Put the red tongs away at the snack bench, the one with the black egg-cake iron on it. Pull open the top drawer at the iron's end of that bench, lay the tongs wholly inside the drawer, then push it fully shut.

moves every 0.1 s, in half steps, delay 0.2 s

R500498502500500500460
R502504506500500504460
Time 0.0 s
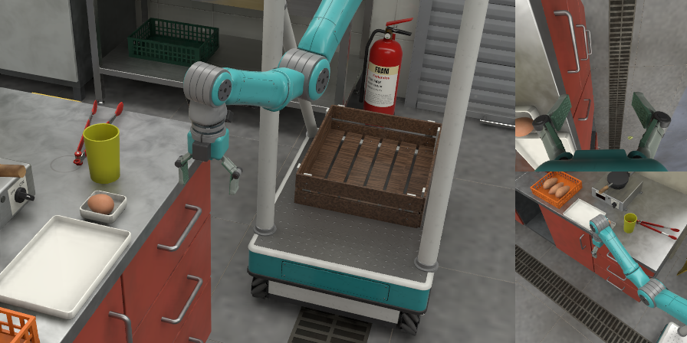C534 R477722572500600500595500470096

R502512512500498512460
R504530520500496524460
R504548530499496536460
R503562542501496548474
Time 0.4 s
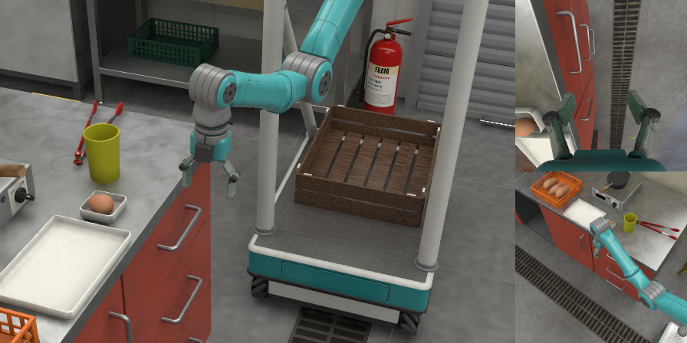C534 R477723573496600500595504470083

R503570548503494556500
R503576550503494560500
R503576552503494560500
R505570550505494556500
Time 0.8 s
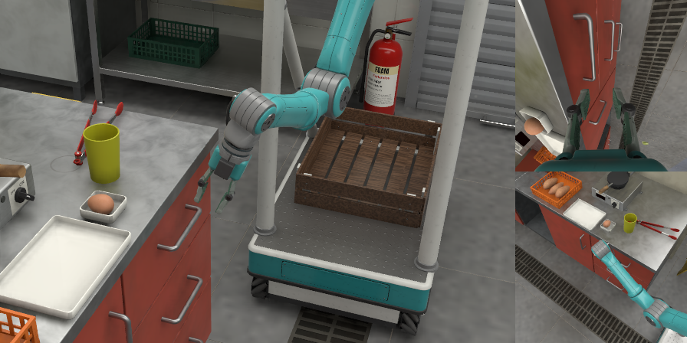C534 R478739582459591500588540475039

R505562544505496552500
R504548534503496542500
R504532522502496528500
R502516512500498516500
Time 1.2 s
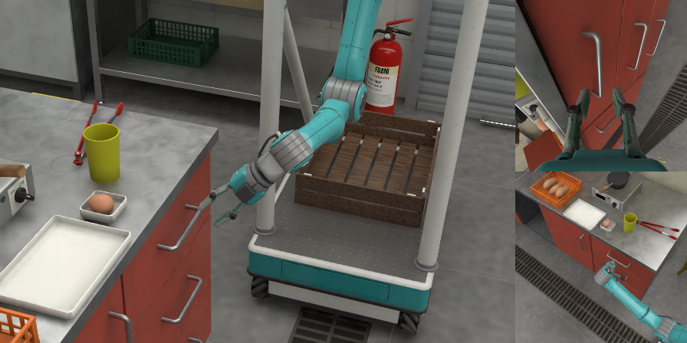C534 R479754592427568501567572479039

R502506506
R500500504500500502500
hold
hold
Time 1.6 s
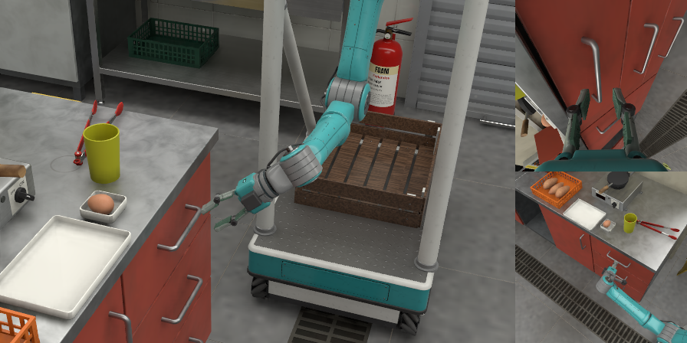C534 R479757594420560500559578481039

hold
hold
R500496502
hold
R500496504
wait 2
R490504500
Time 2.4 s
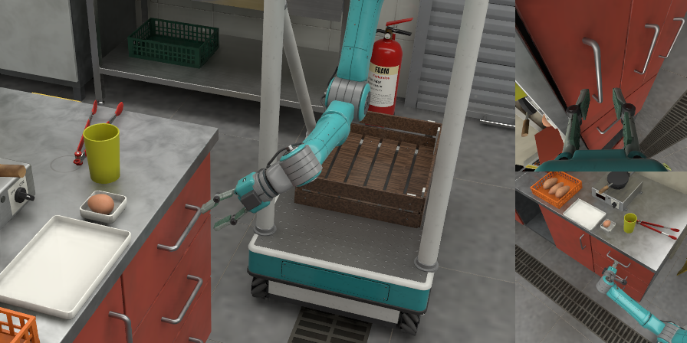C534 R479757594420560500559578481039

R476512502
R464522501
R456528501
R458526503
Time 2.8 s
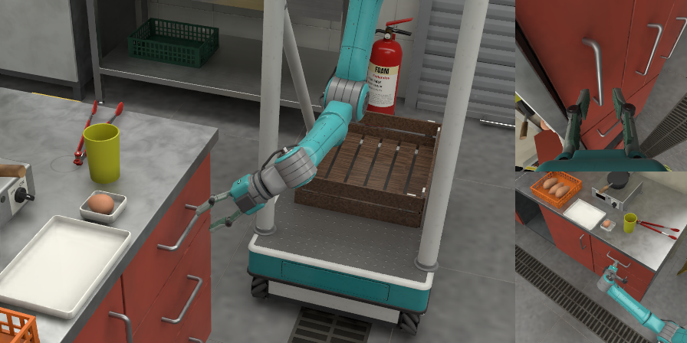C534 R475759594420560500559578481039

R464522503
R472516502
R480512502
R490506502
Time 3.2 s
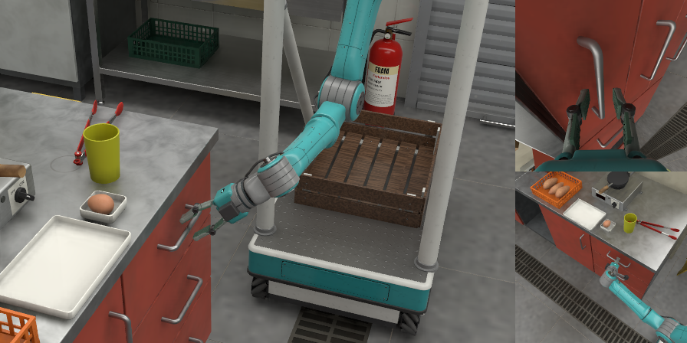C534 R467765595420560500559578481039

hold
hold
R502498502502500500500
hold
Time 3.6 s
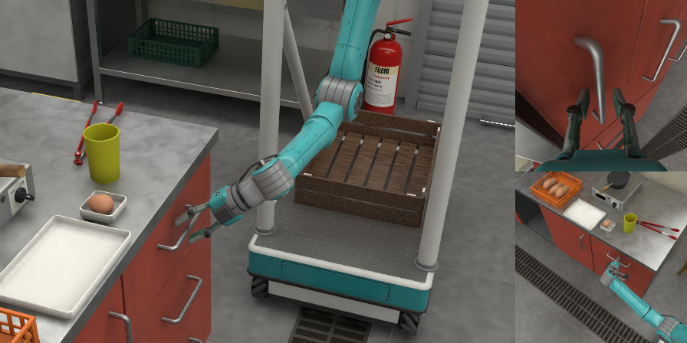C534 R464767595420560500559578481039

hold
hold
hold
R500496500
R502496500
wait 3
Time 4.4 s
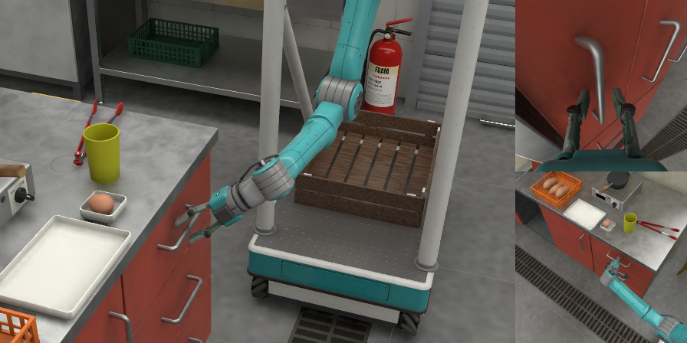C534 R464767595420560501559579481039

R500498500500500500461
hold
hold
hold
hold
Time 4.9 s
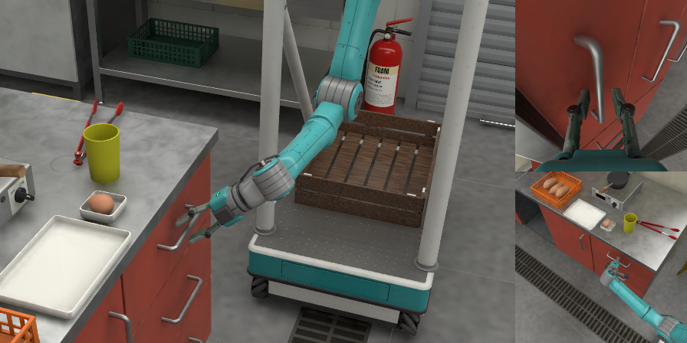C534 R465767594420560501559579481033

hold
hold
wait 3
R512498498
R524498494
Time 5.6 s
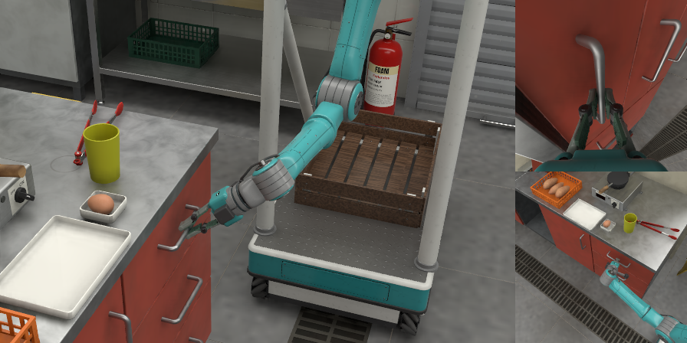C534 R464766594420560501559579481011

R538498491
R552498487
R568498481
R582498477
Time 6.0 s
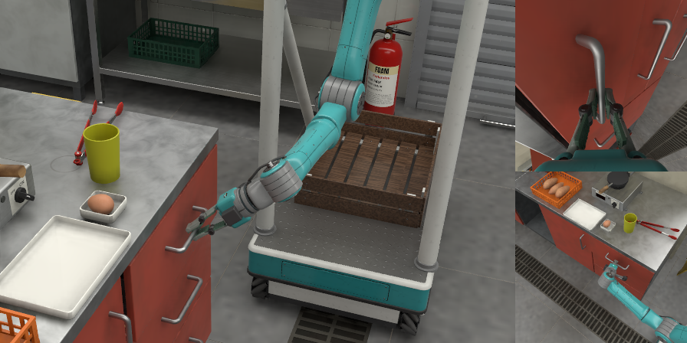C534 R470766593420560501559579481011

R590498473
R592498473
R592498473
R592498473
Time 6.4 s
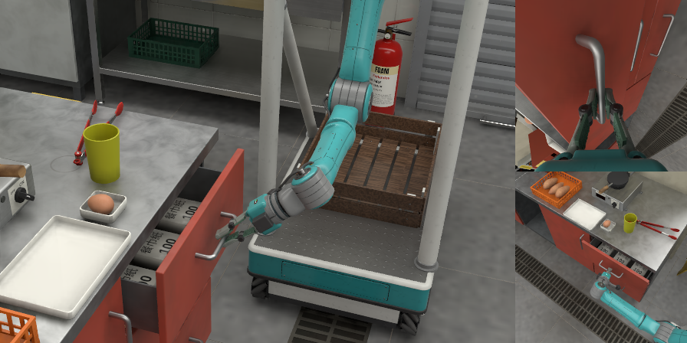C534 R488766587420560501559579481011

R594498473
R594498473
R592498473
R592498473
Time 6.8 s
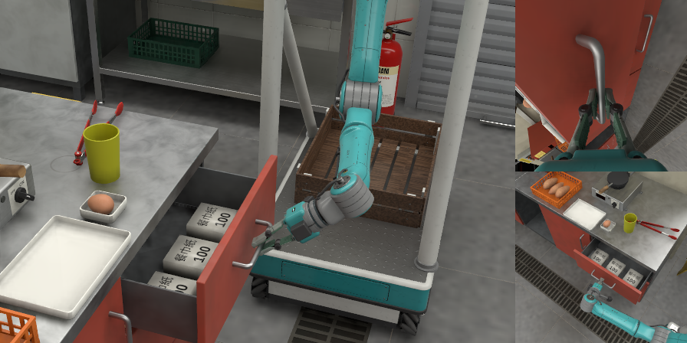C534 R506766581420560501559579481011

R594498473498498500500
R594498473
R590498473
R584498475
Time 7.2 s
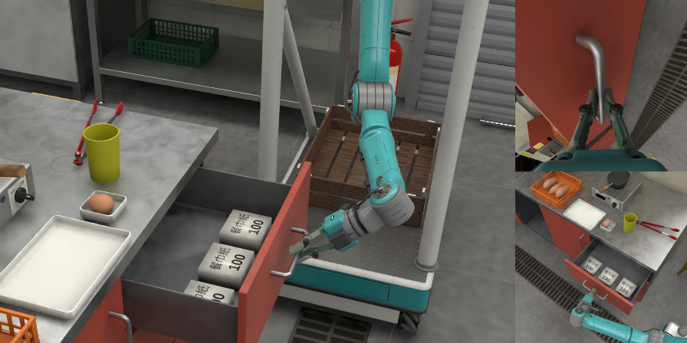C534 R526766575420560501559579481011

R570498479
R556498485
R540498489
R528498492
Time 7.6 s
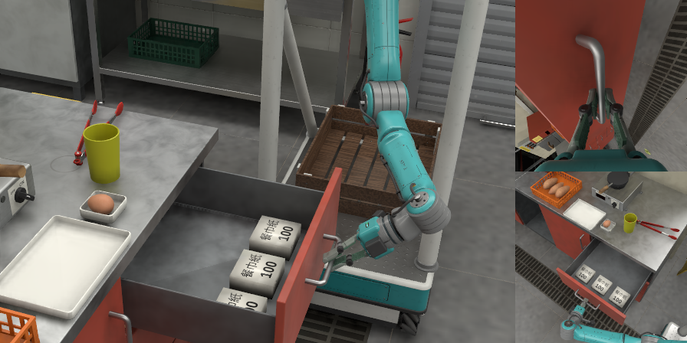C534 R544766569420560501559579481011

R514498498
hold
R500498502
hold
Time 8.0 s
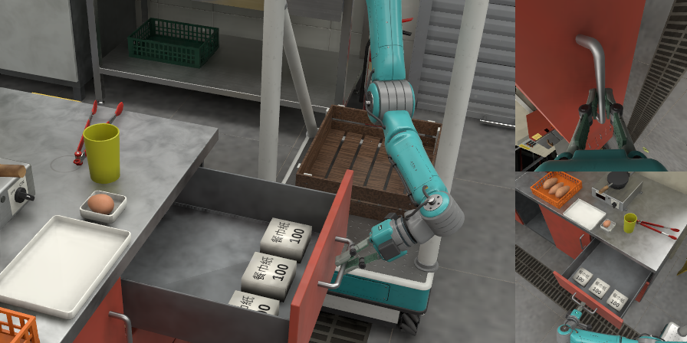C534 R550766567420560500559579482011

R500498502500500500500
hold
hold
hold
R500498502500500500535
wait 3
R498496502
hold
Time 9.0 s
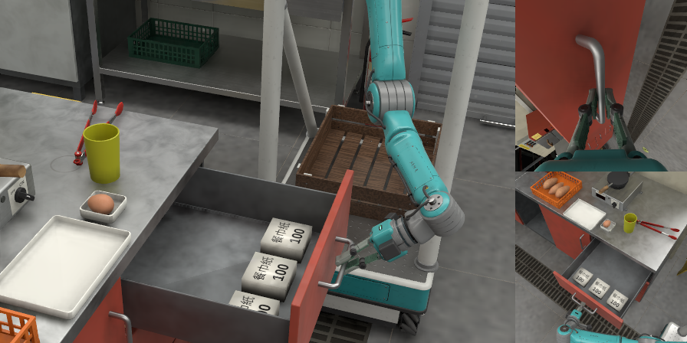C534 R551766567420560500559579482012

hold
hold
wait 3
R510490502
R522480502498500498500
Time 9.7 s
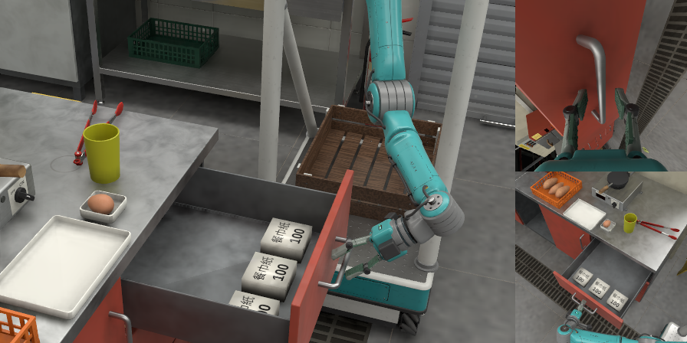C534 R551766567420560501559579482046

R534464500496500498500
R538450501492502496500
R528436502478508488500
R512426502460514479500
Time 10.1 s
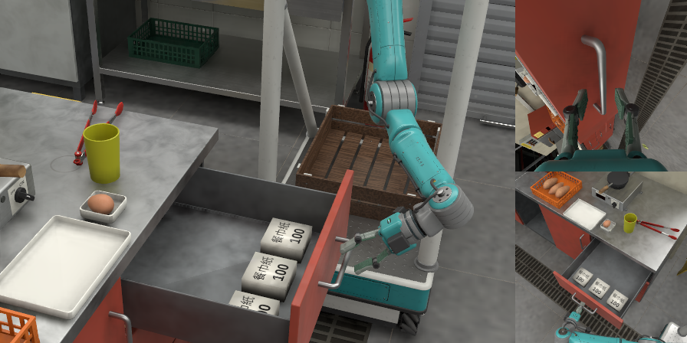C534 R555762567420561500559578481046

R500418502452516475500
R492412504448518473500
R478414510448522471500
R464418517450524471500
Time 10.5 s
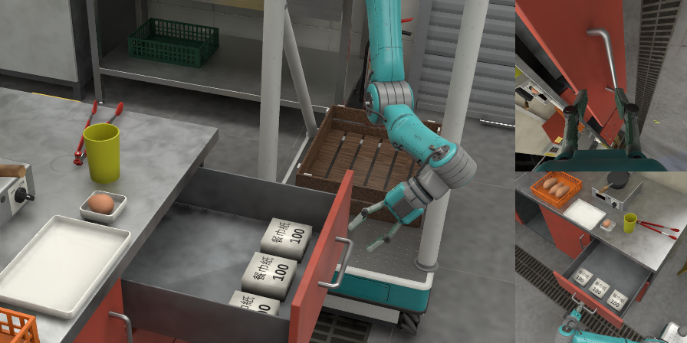C534 R558744567431571487567557453046

R442430527454528471500
R423446539458532469500
R409460547460534469500
R401470551462538471500
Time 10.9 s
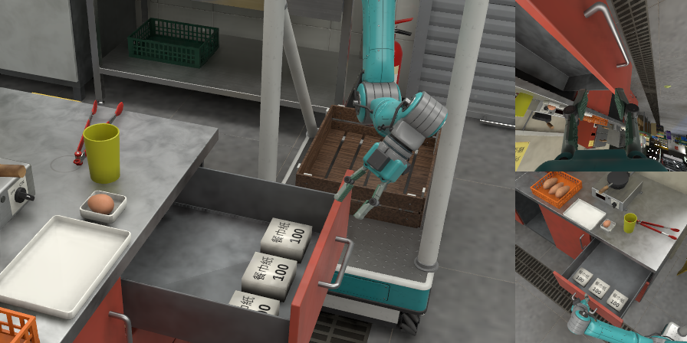C534 R551730571442577473566524428046

R399476553466540470500
R397476553466540470500
R397474555468540472500
R397474553470540472500
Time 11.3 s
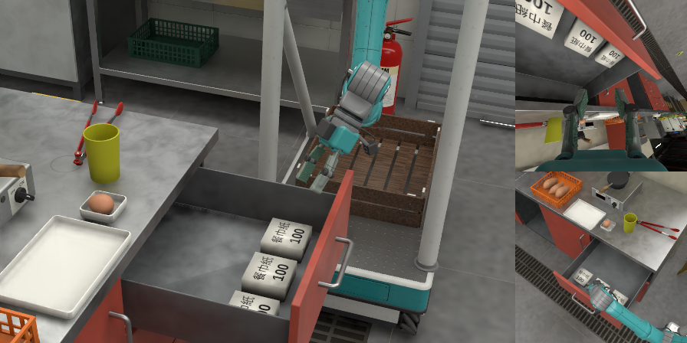C534 R530723581452581465544487411046

R397476553470540474500
R397476555472540474500
R399474555472540474500
R399474553472540474500
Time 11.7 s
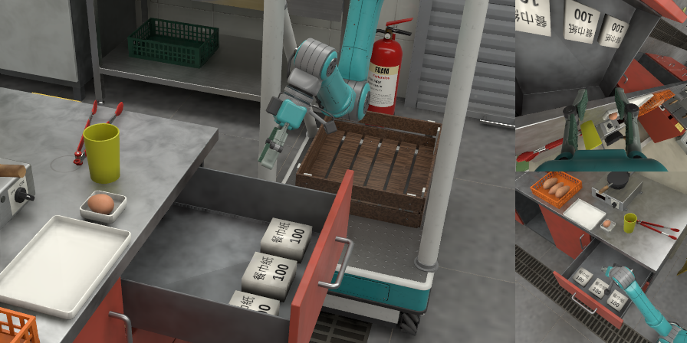C534 R504717594459581458506457410046

R399474553472540474500
R397472555474538474500
R397472555474538472500
R397474553474538472500
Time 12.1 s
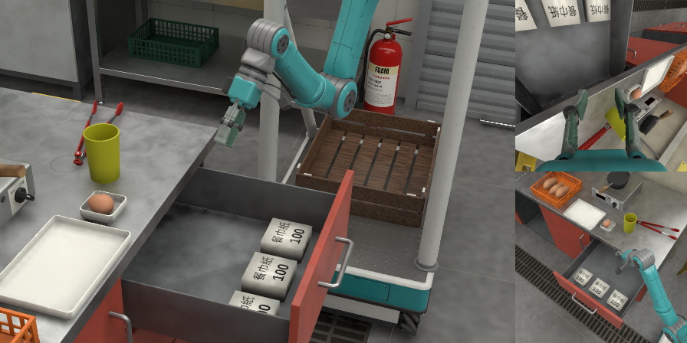C534 R485713604463580454473443422046

R397478553476536472500
R399480555476534472500
R399482555476534470500
R397486555478534466500
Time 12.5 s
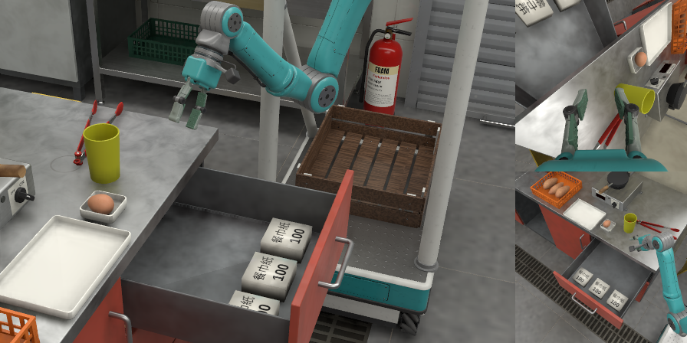C534 R459707617468579447438440449046

R397492555481532464500
R397498555481532462500
R399502555481532458500
R401506555483530456500
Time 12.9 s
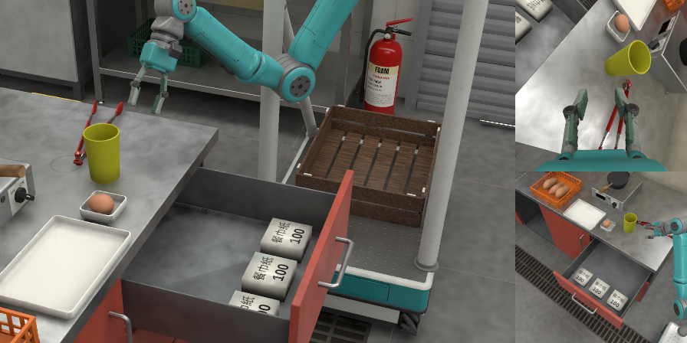C534 R436705629475578442414455477046

R409508551485528456500
R419510543487524460500
R440508533488518468500
R462504521492514478500
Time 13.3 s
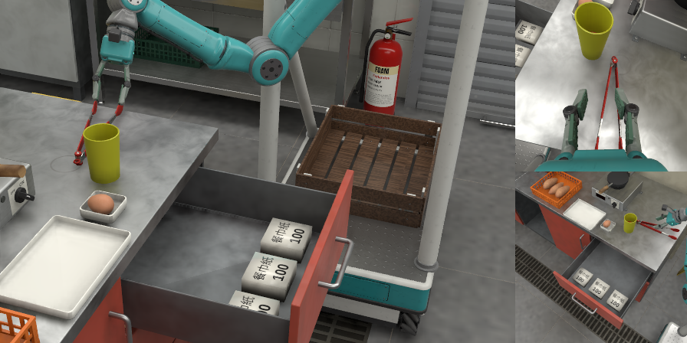C534 R415707640488576436401486501046

R482500512
R496498504500502498500
hold
hold
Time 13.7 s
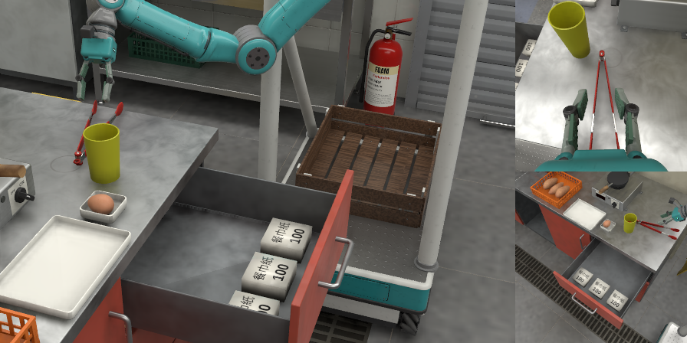C534 R407709644494574433400500510046

hold
R502498500
R502502498500500502522
R500514492
R498532482
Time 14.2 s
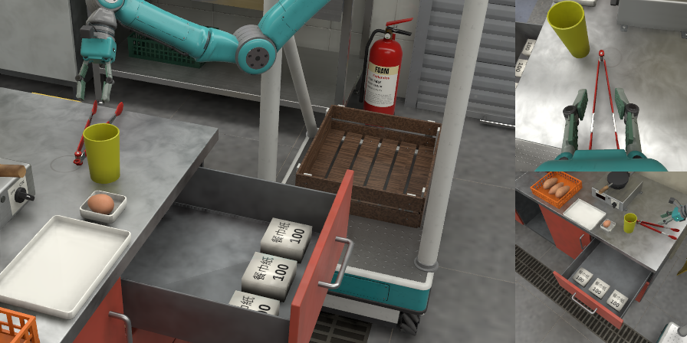C534 R407709644494574434400500510046

R496550472
R496558470500502500500
R496556478
R500546486
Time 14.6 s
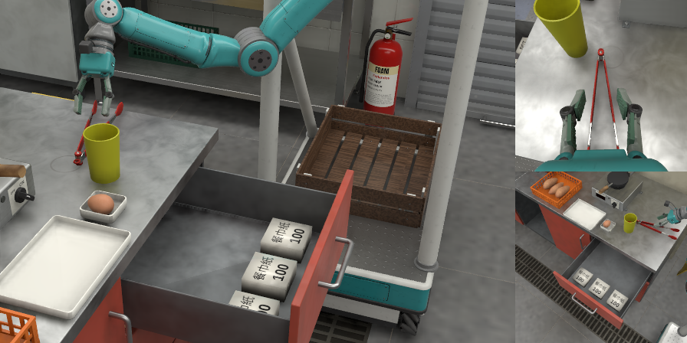C534 R406718639494574434400500510060

R502534494
R502520500
R502508502
hold
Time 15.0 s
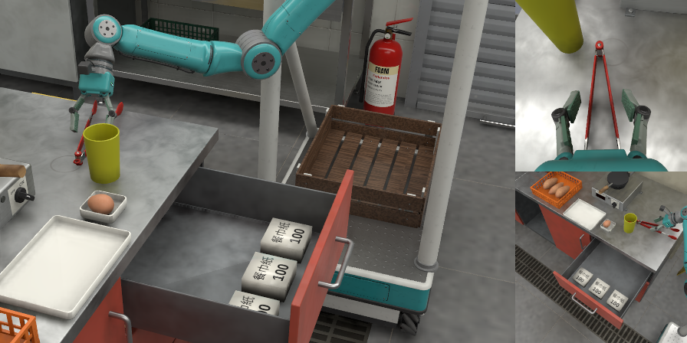C534 R405728636493575434401500510068

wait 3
R502496502500500500460
R502496502500500500460
R502496502500500500460
hold
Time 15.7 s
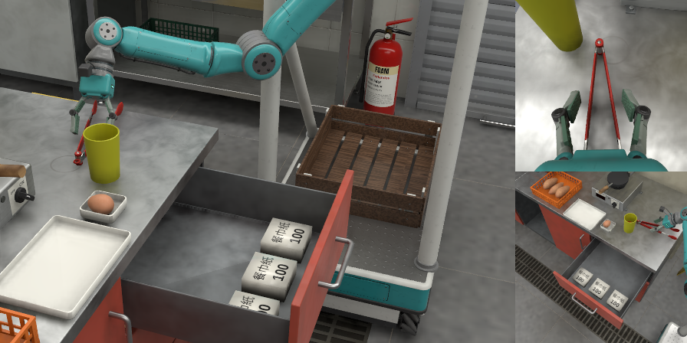C534 R405728636493575434401500511068

R502496500498500500460
R502496500498500500460
R502498502500500500490
R500498502500500500490
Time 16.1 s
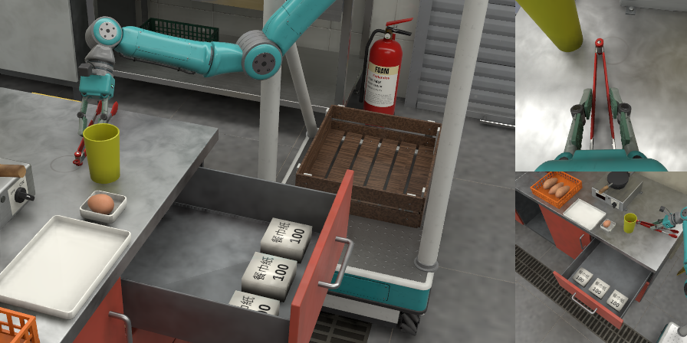C534 R405728636493574433401500511027

R502498502500500500494
R502498502500500500492
R502498500500500500490
R502498500500500500490
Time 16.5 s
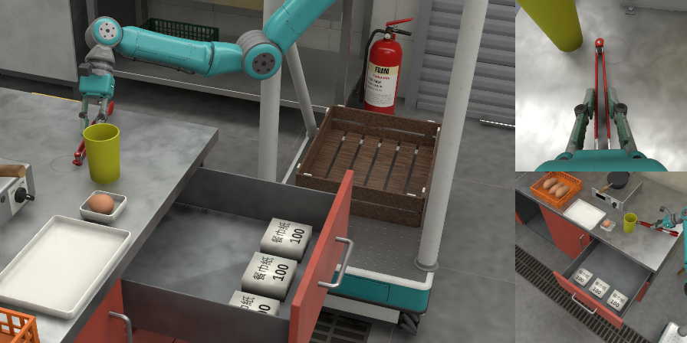C534 R405728636493574433401500511021

R502498500500500502493
R502498500500500500494
R502498500500500500494
R502498500500500500494
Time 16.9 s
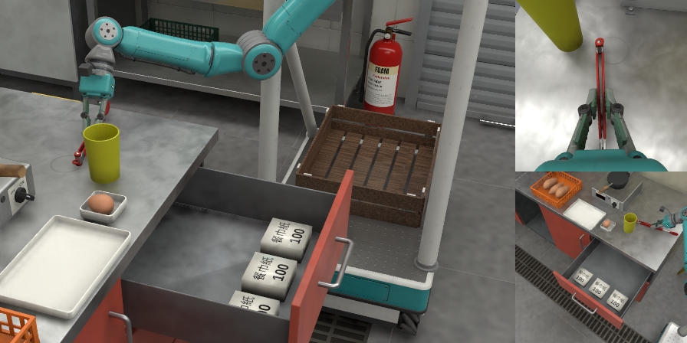C534 R405728636493574433401500510012

hold
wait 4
R502480500
R502460500
R500432502
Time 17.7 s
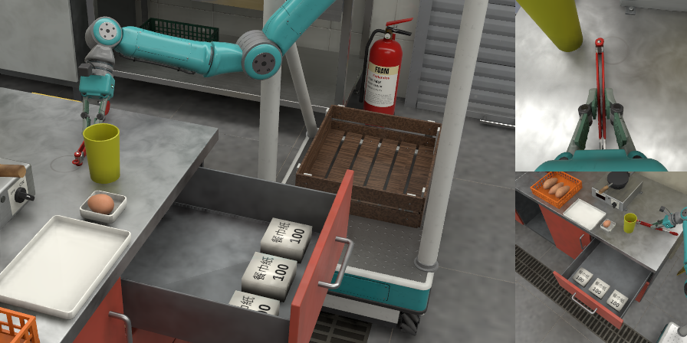C534 R405728636493574433401500510012

R502412502
R502396502
R504392500
R516398490
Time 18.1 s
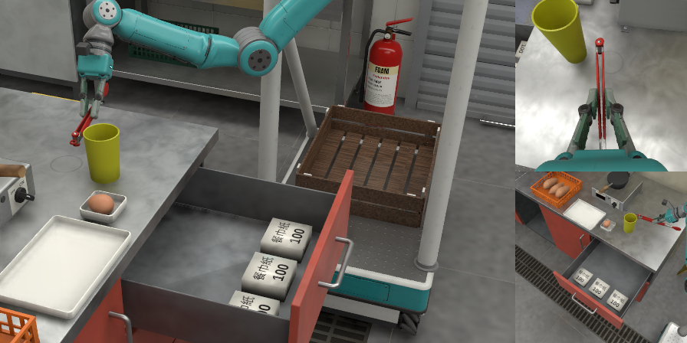C534 R405713636493574433401500511012

R532408474500500500500
R555438455500504500500
R573468439500506500500
R583488433500506500500
